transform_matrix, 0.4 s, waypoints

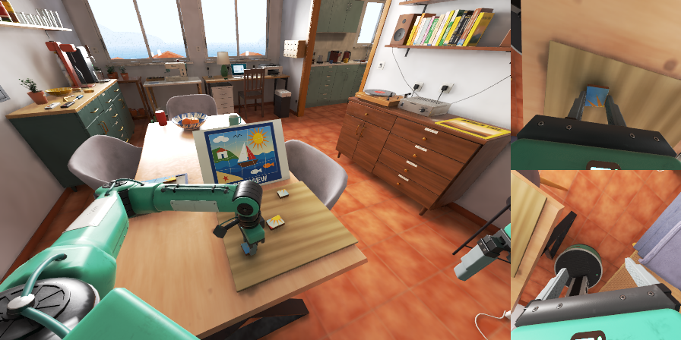R 425 -286 253, 0 0 -100, 0 -100 0, 110. L 437 195 38, -1 0 -100, 63 78 -1, 37. Base. Camera 134 36 579, 74 34 -58, 41 -91 0
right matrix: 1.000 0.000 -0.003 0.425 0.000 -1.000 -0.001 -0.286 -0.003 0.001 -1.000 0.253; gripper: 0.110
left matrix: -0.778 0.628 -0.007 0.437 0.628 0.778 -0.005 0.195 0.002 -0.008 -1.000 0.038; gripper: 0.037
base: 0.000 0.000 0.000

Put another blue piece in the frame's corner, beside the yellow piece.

right matrix: 1.000 0.000 -0.001 0.425 0.000 -1.000 -0.001 -0.287 -0.001 0.001 -1.000 0.253
left matrix: -0.833 0.553 -0.007 0.434 0.553 0.833 -0.005 0.213 0.003 -0.008 -1.000 0.069; gripper: 0.024
